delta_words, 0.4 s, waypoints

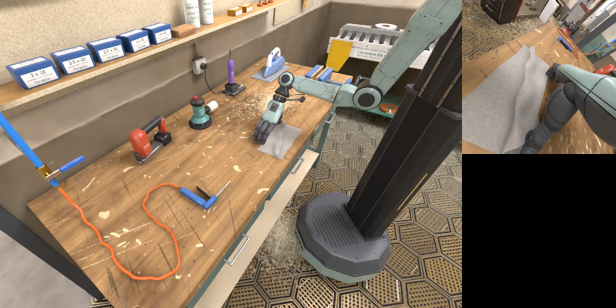R 180 698 912, -6 100 5, -57 1 -82, 115, tips 19 -44 125, 27 156 125, 5 156 127, -16 156 122. Camera 1593, -2 67 74, 100 3 0

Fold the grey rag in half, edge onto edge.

R right 38 down 2 near 26 cw 2t501500500i500500500m500500500r500500500
